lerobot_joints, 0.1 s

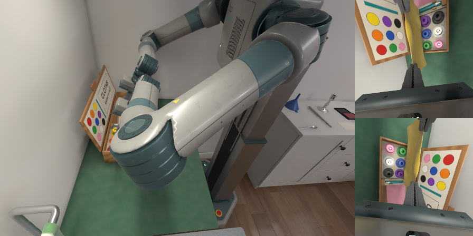R joints 55 24 -86 119 29 -95 -2, 543 -47 1003, 46 0 -89, 89 0 46, 2. L joints 70 34 -105 123 34 -82 9, 544 127 1003, 46 0 -89, -89 0 -46, 2. Torso joints 938. Camera 429 639 1546, -17 -74 -65, -98 13 12
{"right_j1.pos": 54.6, "right_j2.pos": 24.4, "right_j3.pos": -85.7, "right_j4.pos": 118.5, "right_j5.pos": 29.1, "right_j6.pos": -95.1, "right_j7.pos": -1.6, "right_grip.pos": 2, "left_j1.pos": 70.2, "left_j2.pos": 34.0, "left_j3.pos": -104.9, "left_j4.pos": 123.2, "left_j5.pos": 33.9, "left_j6.pos": -82.0, "left_j7.pos": 9.3, "left_grip.pos": 2, "t1.pos": 937.6}

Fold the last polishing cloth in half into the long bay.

{"right_j1.pos": 54.4, "right_j2.pos": 23.5, "right_j3.pos": -86.4, "right_j4.pos": 118.2, "right_j5.pos": 26.9, "right_j6.pos": -95.4, "right_j7.pos": -1.1, "right_grip.pos": 2, "left_j1.pos": 69.7, "left_j2.pos": 34.9, "left_j3.pos": -105.7, "left_j4.pos": 124.0, "left_j5.pos": 30.6, "left_j6.pos": -82.1, "left_j7.pos": 9.6, "left_grip.pos": 2, "t1.pos": 937.6}
